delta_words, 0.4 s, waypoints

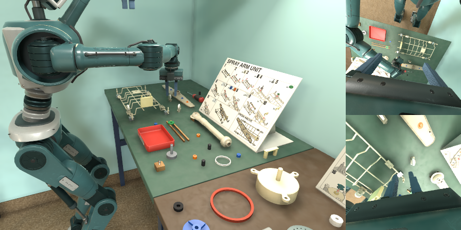R -7 364 1048, 0 100 0, 99 0 -10, 29. L -177 -27 980, -1 100 1, -40 -2 92, 110. Base. Camera 466, 0 42 91, 100 0 0

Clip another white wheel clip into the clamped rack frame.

R right 39 down 38 away 9 cw 5 B500500500
